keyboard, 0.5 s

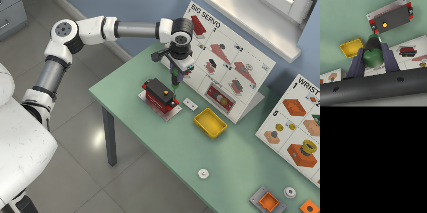R 120 1235 931, 0 100 1, -57 -1 82, 31. Camera 1494, 4 84 54, 100 -5 0

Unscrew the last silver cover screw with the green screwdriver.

> f9 x10
